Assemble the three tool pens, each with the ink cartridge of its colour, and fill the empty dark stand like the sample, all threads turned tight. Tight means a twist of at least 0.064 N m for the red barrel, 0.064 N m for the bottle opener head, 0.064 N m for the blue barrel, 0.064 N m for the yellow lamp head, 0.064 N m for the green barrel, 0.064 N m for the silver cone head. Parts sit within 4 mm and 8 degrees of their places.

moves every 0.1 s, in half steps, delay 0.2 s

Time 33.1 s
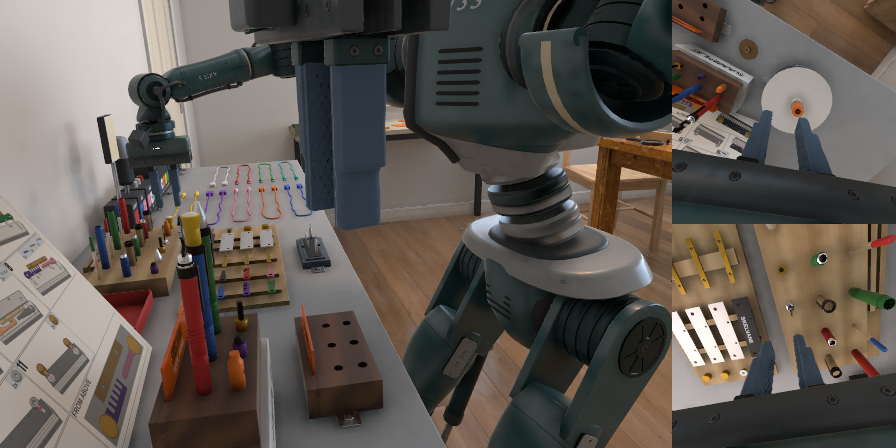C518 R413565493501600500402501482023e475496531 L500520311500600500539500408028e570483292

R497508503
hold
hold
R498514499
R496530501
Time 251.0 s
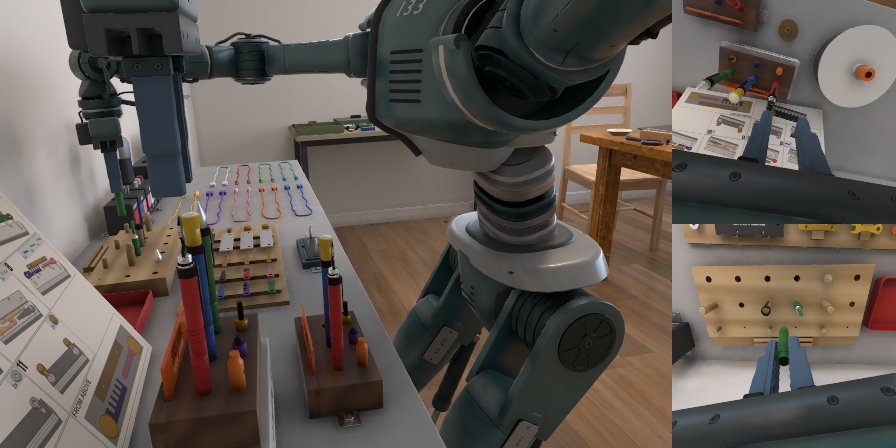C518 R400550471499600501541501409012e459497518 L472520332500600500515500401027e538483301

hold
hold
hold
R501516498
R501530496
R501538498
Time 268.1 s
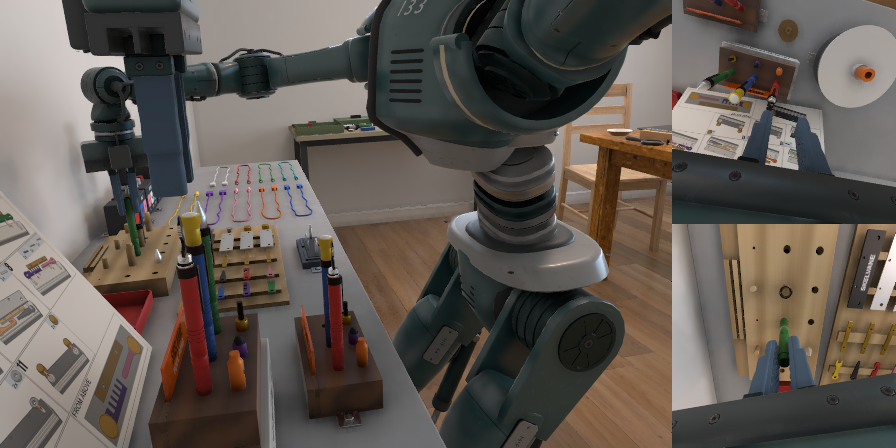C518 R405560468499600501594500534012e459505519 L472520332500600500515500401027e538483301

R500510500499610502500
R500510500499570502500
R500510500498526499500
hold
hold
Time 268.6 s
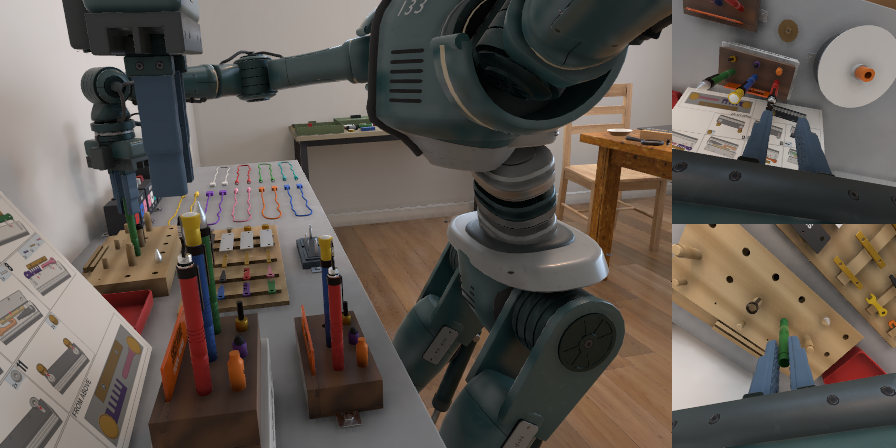C518 R405560468500600501588501452012e459506519 L472520332500600500515500401027e538483301

R501506498500502500510
R501502498500502500511
R500500500
hold
R500498500
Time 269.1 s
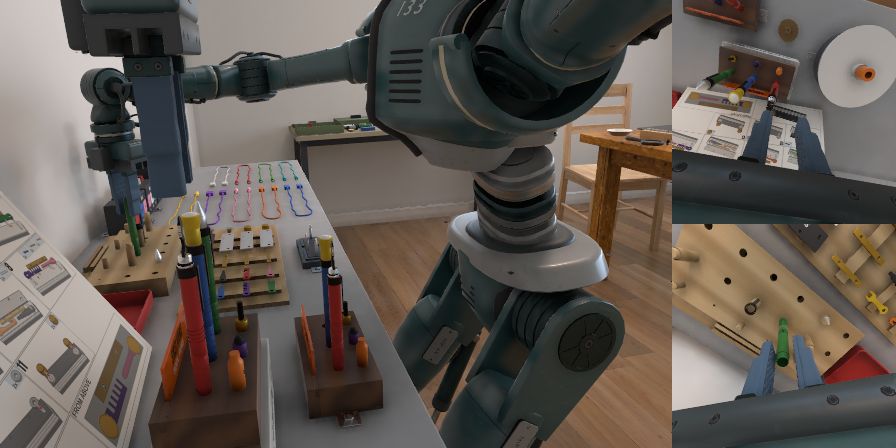C518 R405560467500600501587500451023e459506519 L472520332500600500515500401027e538484301

R500496500
R500476500
R500454500500496500500
R500448500500478500503
R500458500500460500500
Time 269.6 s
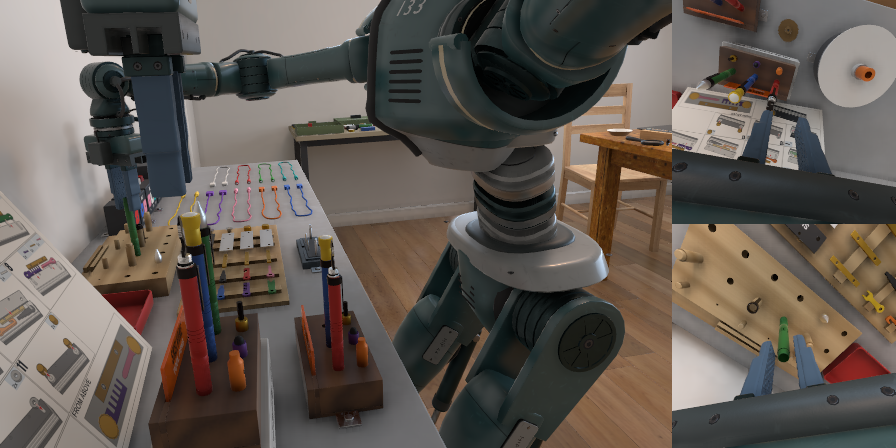C518 R405555468500600500588500452023e459504519 L472520332500600500515500401027e538483301

R499466502501444498500
R498474506501432498500
R497494516498420499500
R494518527498412499500
R493534536501400498500
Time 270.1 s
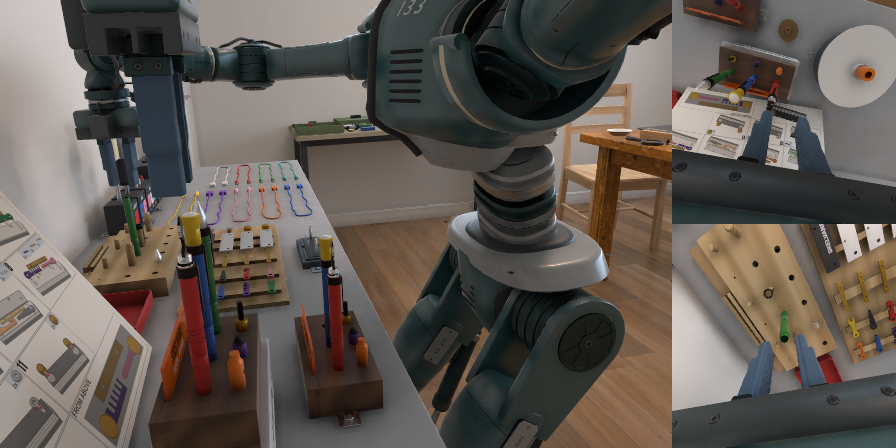C518 R404547468500600500600500497026e459500519 L472520332500600500515500401027e538483301

R493538536501392498500
R492540533498386499500
R493542529498386499500e509506517
R496548522500386500500
R498546514500392500500
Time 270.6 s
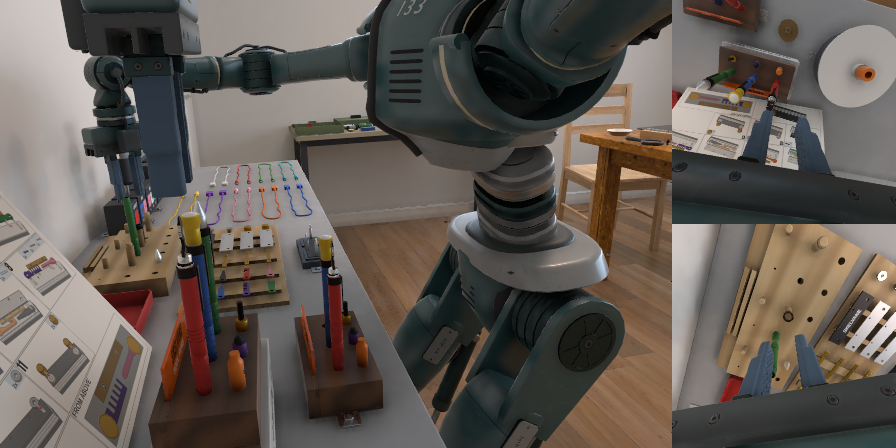C518 R403556477500600500559500580026e461503523 L472520332500600500515500401027e538483301

R500540508500412500500
R499528504500434500500
R499516502500464500500
R500506500500488500500
hold
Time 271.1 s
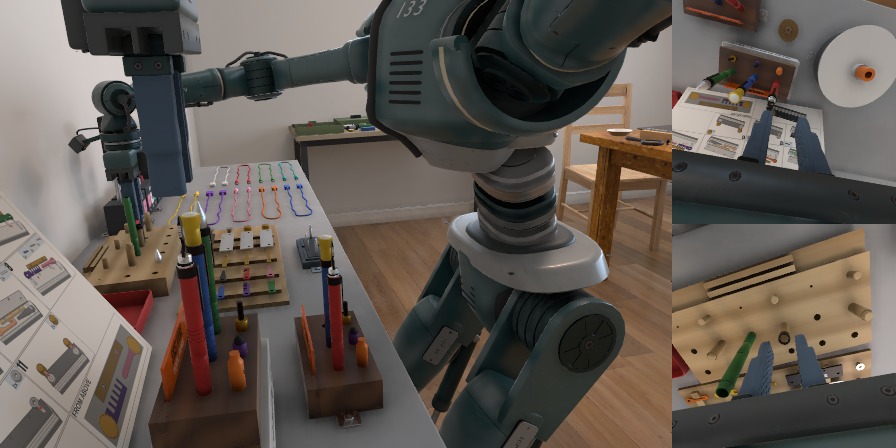C518 R402566480500600500484500599026e462506525 L472520332500600500515500401027e538484301

hold
R500510500
R501520502498500499500
R501522502
R499516502
R499510498
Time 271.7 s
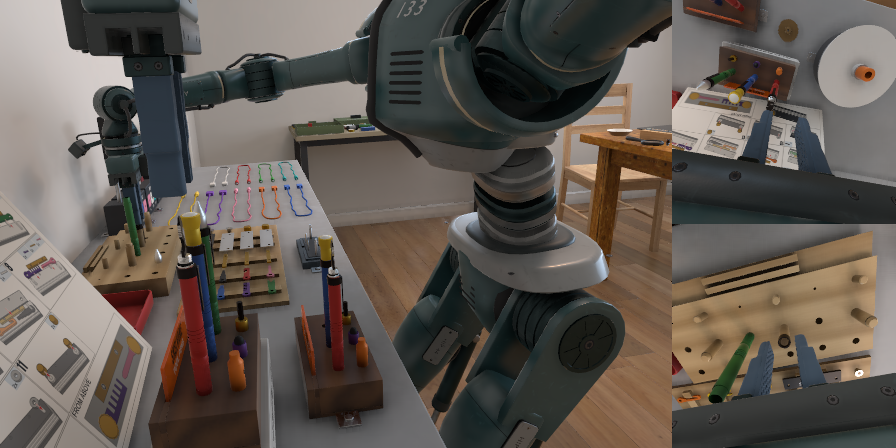C518 R402568480500600500482500598026e462507525 L472520332500600500515500401027e538484301

hold
R500502500
R499500502500500500474
hold
R500500500
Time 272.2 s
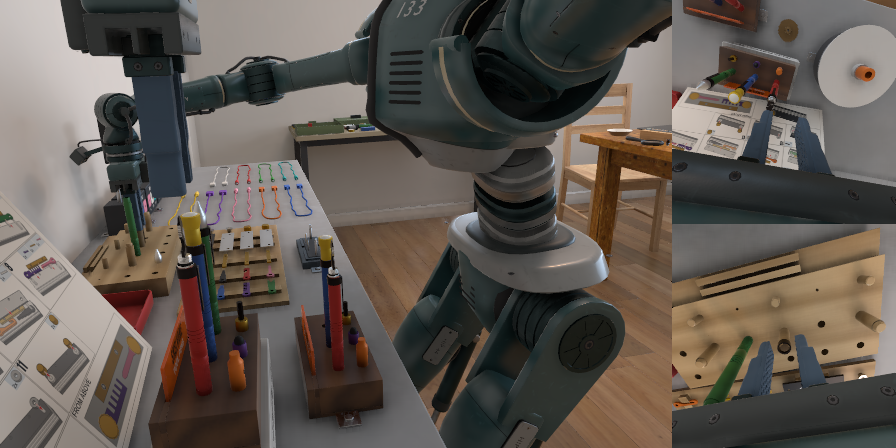C518 R402571480500600500482500598026e462508525 L472520332500600500515500401027e538484301

hold
hold
hold
R500474500
R502446501501504498500
R504416499502532488500
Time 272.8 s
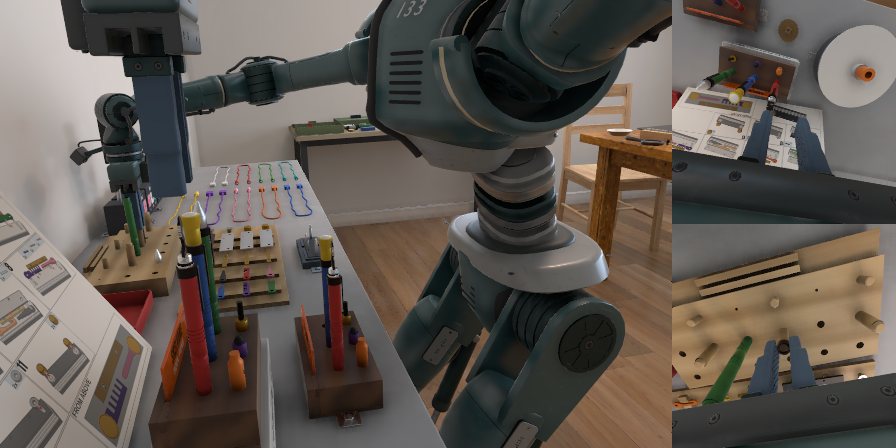C518 R402571480500600500482500598014e462508525 L472520332500600500515500401027e538484301

R506404493501562475500
R506400475498582466500
R507408456493590462500
R504428453489578467500
R501452461489562476500
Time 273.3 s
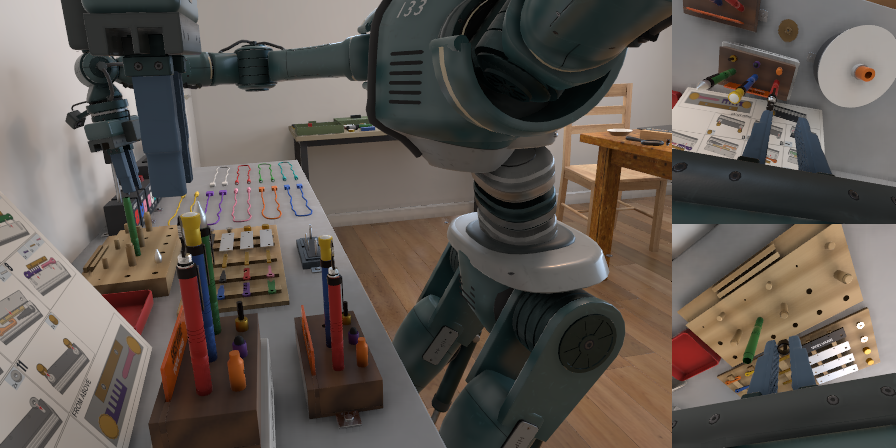C518 R403550478515599496521501598014e459500519 L472520332500600500515500401027e538484301

R502496473488554484500
R500532485488548486500
R499552496490530491500
R501552498
R501532498500502500500
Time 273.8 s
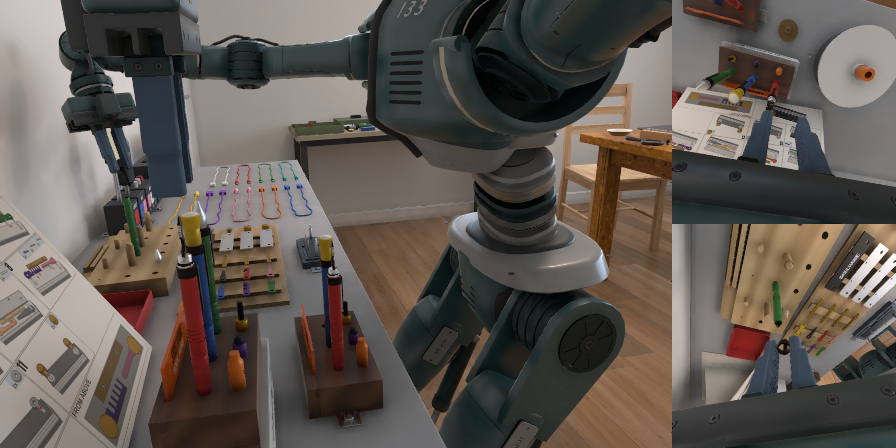C518 R404542469528592471572500569014e457500515 L472520332500600500515500401027e538484301

R500512500
hold
hold
R499506498
R500512494
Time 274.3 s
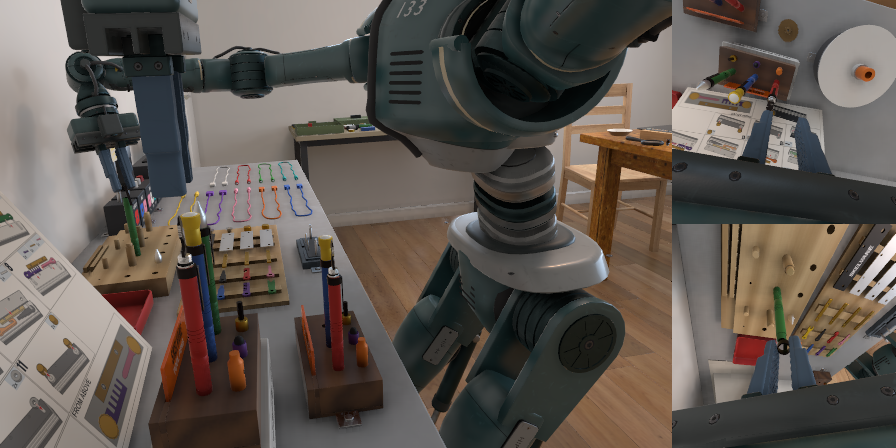C518 R404550469528591468576500565014e458504516 L472520332500600500515500401027e538484301

R500514494
R501510496
R503504497
R505502497
R506502495
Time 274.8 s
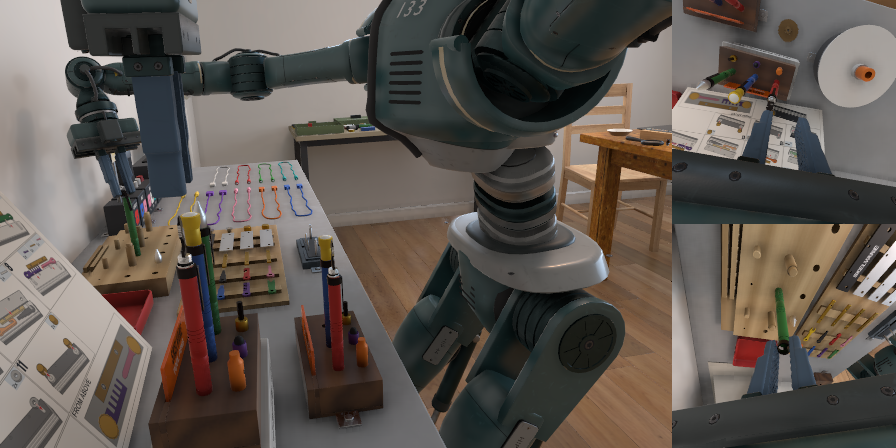C518 R404552468528591468576500565014e458505515 L472520332500600500515500401027e538484301

R504502495
R503502497512500510500
R502504499523500521500
R502502499528500525500
R500502500530500526500
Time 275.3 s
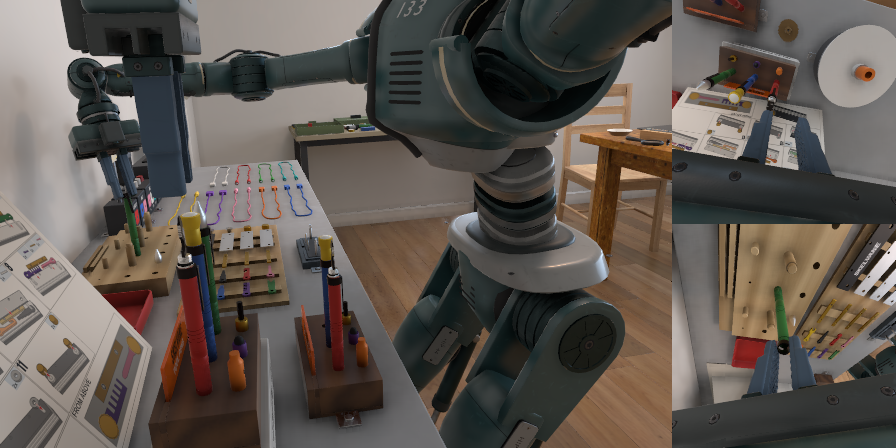C518 R405553467525592471576500565014e458505516 L472520332500600500515500401027e538484301

R498502501530500526500
R499504502527500523500
R499502502516500515500
hold
hold
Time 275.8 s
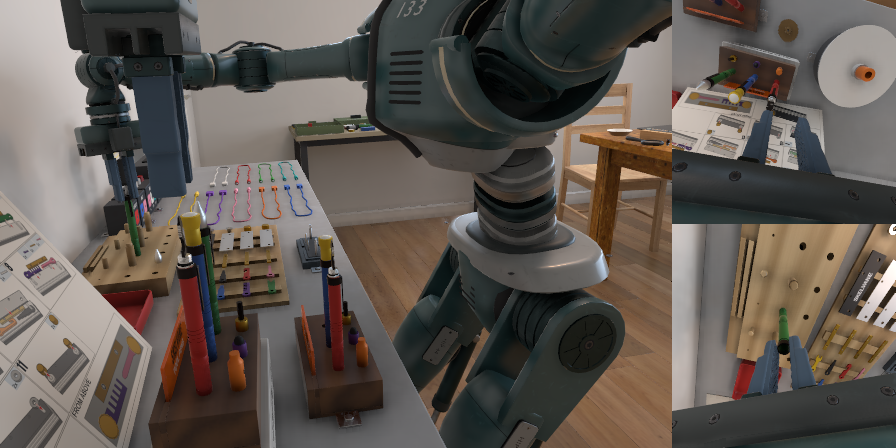C518 R405553467503600497576500565014e459501519 L472520332500600500515500401027e538484301

hold
R499504504
R498508508501500498510
hold
R499502502
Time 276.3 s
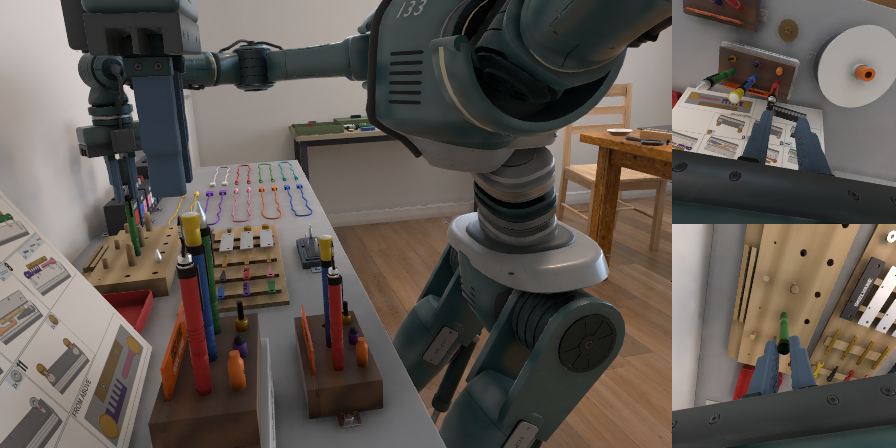C518 R405554467500600499576501565014e459501519 L472520332500600500515500401027e538484301

hold
R500498500500496500500
R500486500500474500500
R501474498500450500500
R506472495500438500500
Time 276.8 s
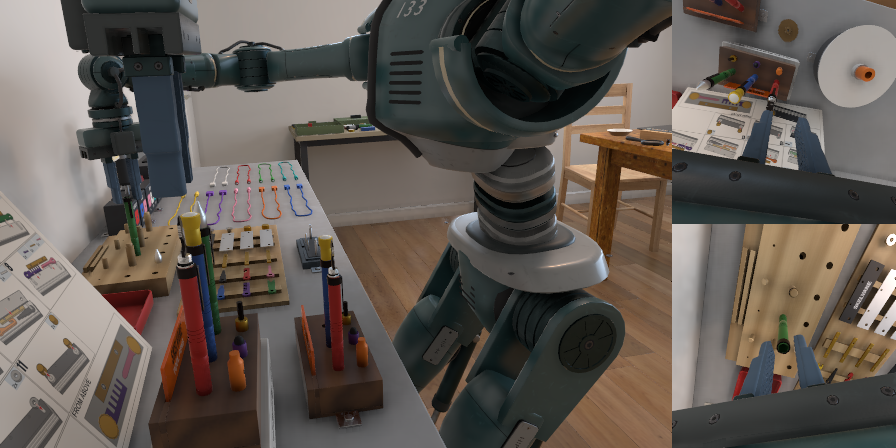C518 R405554468501600500575500566024e459501519 L472520332500600500515500401027e538484301

R514478489500432500500
R527496479500416500500
R538514472498400499500
R540530470499390498500
R538538472501388498500e500508500
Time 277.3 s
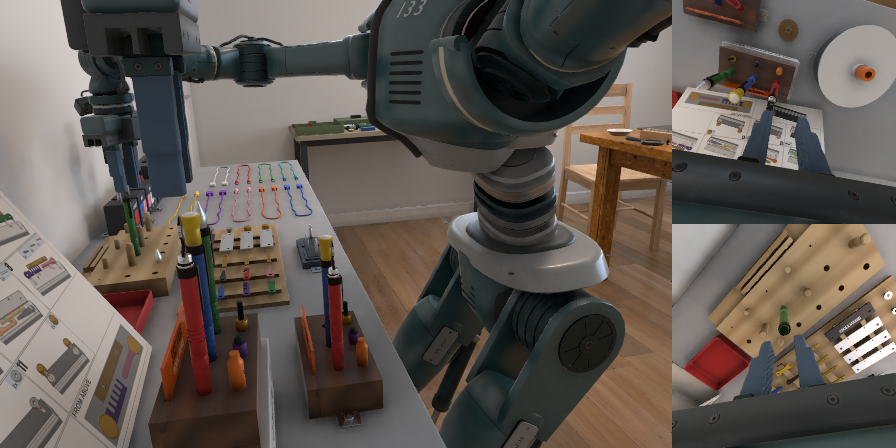C518 R408549466500600500525500597024e459499520 L472520332500600500515500401027e538484301

R530546476500388500500
R522550484498388499500
R514556489499388498500
R508558494499392498500
R504548495498410499500
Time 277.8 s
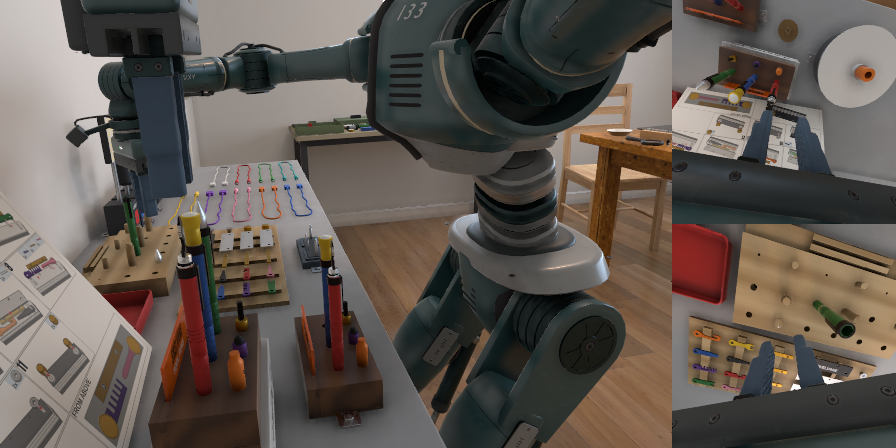C518 R417560459500600500430500571024e460503520 L472520332500600500515500401027e538484301

R502536499498434499500
R502518501500464500500
hold
hold
R498500499
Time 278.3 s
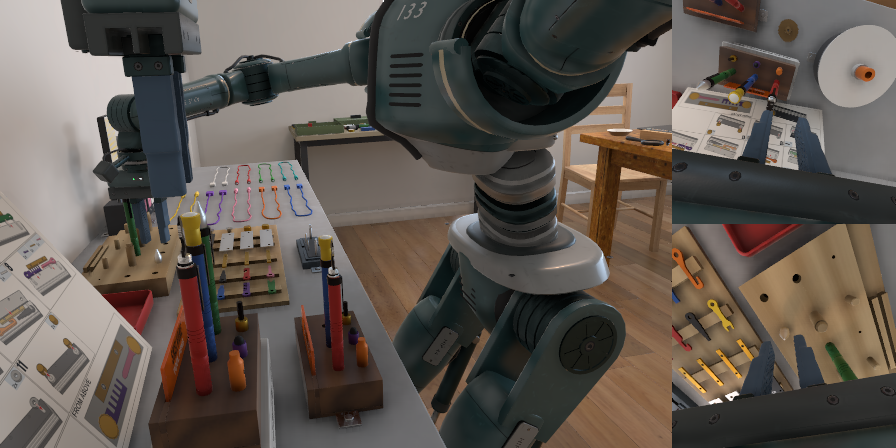C518 R418571458500600500400500507024e460508520 L472520332500600500515500401027e538484301

hold
R500514500
R500538500
R500546500
R501534498
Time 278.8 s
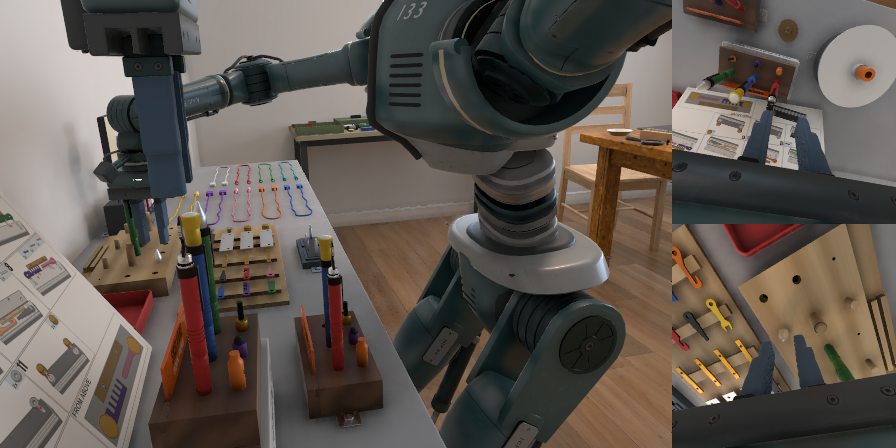C518 R418572458500600500400500508024e460508519 L472520332500600500515500401027e538484301

R500516500
R500508500
hold
hold
R500500500500500500476
